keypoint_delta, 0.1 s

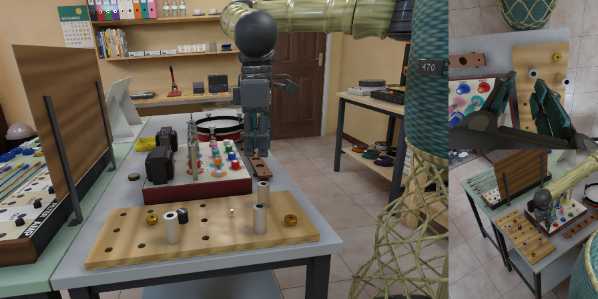R 64 201 591, 0 100 1, -25 1 -97, 38. Base. Camera 361, -2 33 94, 100 6 0

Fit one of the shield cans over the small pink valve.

R508523477495501499503500497 B500500500
